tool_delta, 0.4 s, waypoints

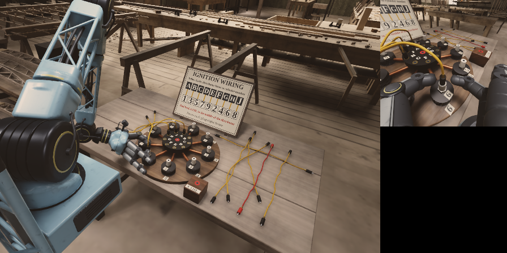R -146 659 776, 91 39 13, 14 0 -99, 30, tips 0 -28 157, 30 118 163, 0 25 160, -30 121 160. Base. Camera 1621, 3 56 83, 100 -6 0

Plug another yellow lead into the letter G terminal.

R498500501500454500498t500501500i500504496m500500500r500504496
